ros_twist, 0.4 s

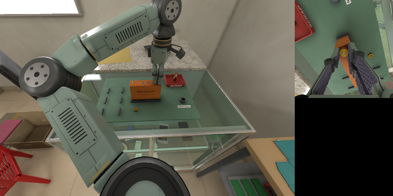R 633 -72 137, 0 0 -100, -91 41 0, 18. Base. Head -3 47. Camera 236 -4 433, 69 -3 -73, -5 -100 0

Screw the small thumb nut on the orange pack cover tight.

twist: {linear: {x: -0.001, y: 0.000, z: 0.000}, angular: {x: 0.00, y: -0.01, z: -2.09}}
gripper: {position: 0.015}
cmd_vel: {linear: {x: 0.000, y: 0.000}, angular: {z: 0.000}}
head: {pan: 0.00, tilt: 0.00}
